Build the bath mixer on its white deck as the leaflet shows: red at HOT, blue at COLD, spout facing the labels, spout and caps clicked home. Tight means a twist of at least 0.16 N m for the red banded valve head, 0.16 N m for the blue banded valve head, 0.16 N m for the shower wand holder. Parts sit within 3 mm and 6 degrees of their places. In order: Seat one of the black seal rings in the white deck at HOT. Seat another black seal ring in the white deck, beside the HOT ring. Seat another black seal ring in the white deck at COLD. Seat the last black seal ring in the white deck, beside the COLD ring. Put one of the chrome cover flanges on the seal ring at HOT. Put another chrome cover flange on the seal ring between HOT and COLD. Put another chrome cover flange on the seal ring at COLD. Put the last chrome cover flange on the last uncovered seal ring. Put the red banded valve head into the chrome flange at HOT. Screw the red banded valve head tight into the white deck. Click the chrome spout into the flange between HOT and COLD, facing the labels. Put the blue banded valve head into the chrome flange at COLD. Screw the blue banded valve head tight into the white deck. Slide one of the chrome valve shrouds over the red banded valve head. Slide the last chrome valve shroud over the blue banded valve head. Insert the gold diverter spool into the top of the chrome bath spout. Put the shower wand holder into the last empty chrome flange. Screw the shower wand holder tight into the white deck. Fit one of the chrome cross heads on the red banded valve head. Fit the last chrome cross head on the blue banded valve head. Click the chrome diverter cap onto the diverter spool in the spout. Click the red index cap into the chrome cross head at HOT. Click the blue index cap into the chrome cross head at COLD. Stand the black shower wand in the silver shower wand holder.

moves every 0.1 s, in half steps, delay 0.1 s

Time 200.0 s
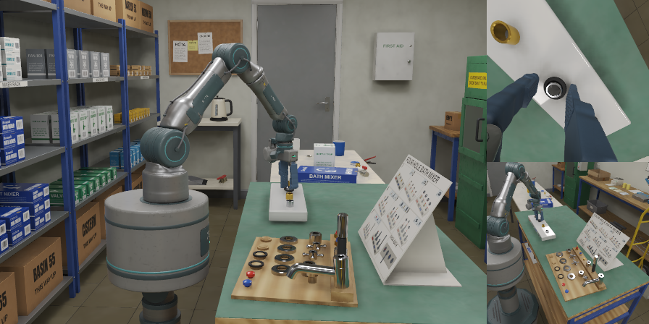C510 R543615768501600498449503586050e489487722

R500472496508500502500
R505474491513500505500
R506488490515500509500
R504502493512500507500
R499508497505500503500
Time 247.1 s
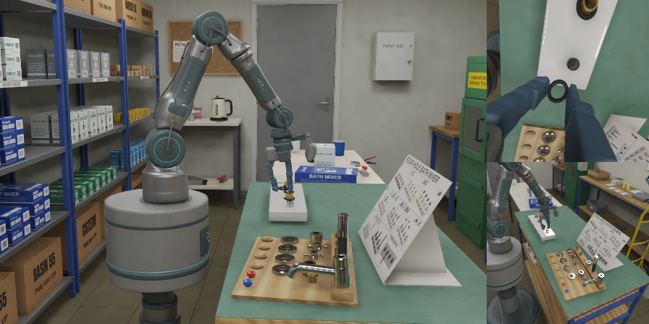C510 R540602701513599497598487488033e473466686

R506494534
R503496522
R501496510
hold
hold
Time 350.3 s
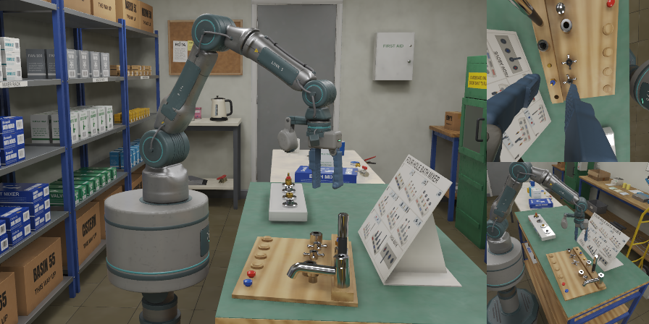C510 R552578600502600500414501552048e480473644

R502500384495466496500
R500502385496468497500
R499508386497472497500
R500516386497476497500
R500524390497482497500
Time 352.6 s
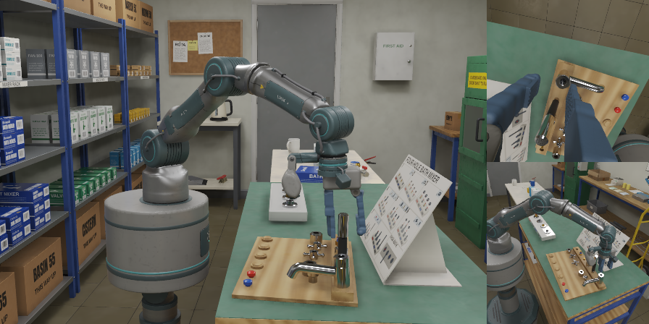C510 R553591539506600499402506516048e490502609

R491534510500504500500
R491548510500504500500
R491552508
R495546505498502500500
R496538503
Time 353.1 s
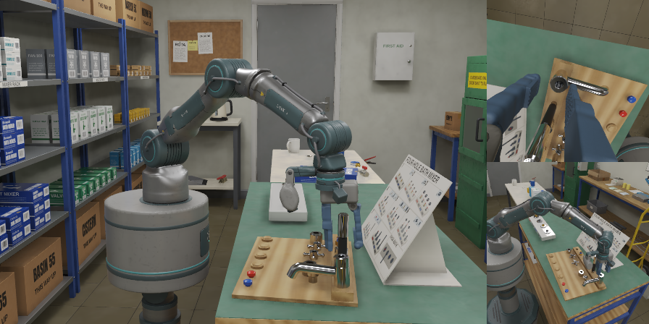C510 R552602540506600499402506519048e491504608

R498528502
R496524503
R500512502
R504504501
R504498501
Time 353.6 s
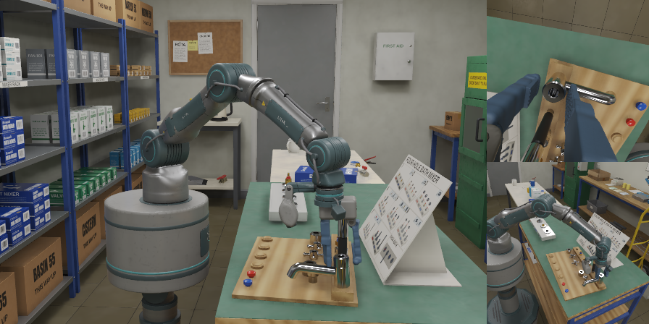C510 R552609540505600498402506519048e492506607

R500498502
hold
R498496502500500500460
R498498502500500500460
R498498502500500500460
R498496502500500500462
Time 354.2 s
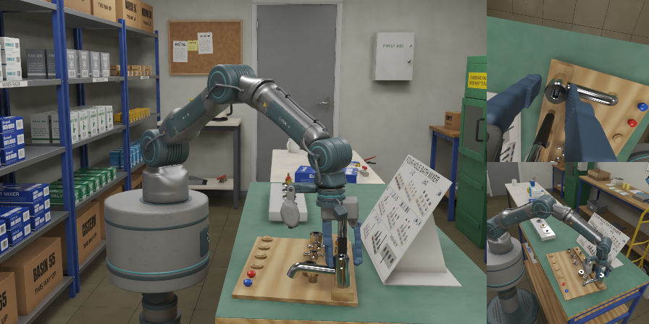C510 R553609540505600498402506519036e492507607

hold
hold
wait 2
R498478502
R498458502
R498432502500500498500
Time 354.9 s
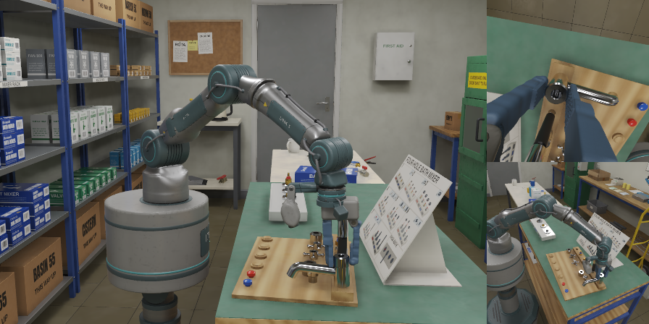C510 R553606540505600499402505519035e492506608

R498422502
R498404500
R498386502
R497374507
R497378515
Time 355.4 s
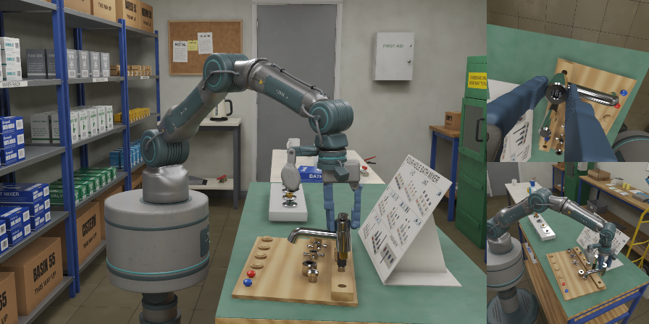C510 R553581541506600499402506519035e488497612

R497390537
R498406564500498500500
R496432593
R495458609500498502500
R494478617
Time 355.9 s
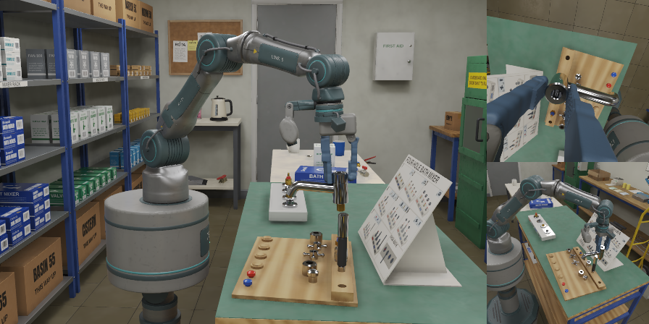C510 R552561558506600498402506518035e482482626

R496490617502498502500
R496494619502496502500
R495494619
R495494621
R494494621502498502500
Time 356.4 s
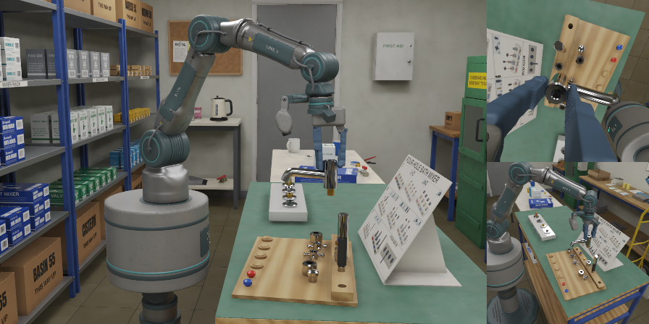C510 R551561589505600498402505517035e475470644

R494494621
R495494618500498502500
R495494618500496502500
R495494620
R496494620502498502500
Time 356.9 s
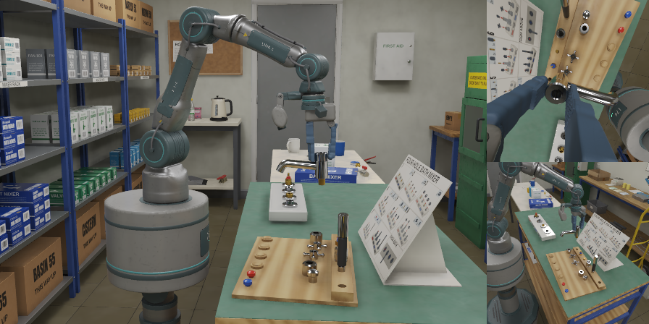C510 R550561620504600498401504514035e467464659

R495494620502498502500
R495496622
R497496622502498502500
R496494620
R496494620502496502500
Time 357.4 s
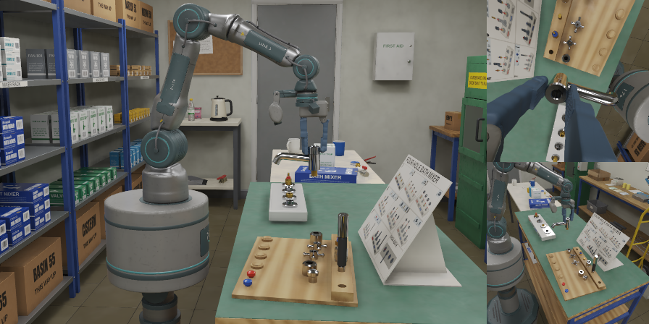C510 R549561651503600498401503513035e461461669

R496496620
R497496619
R496496619502498502500
R494494620
R496496619502496502500
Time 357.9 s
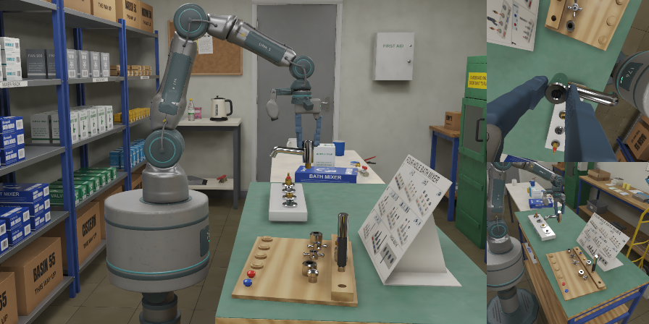C510 R548561682502600498401502511035e459461676

R495496619
R496496619
R496496619504498502500
R496496619
R497496619502496502500
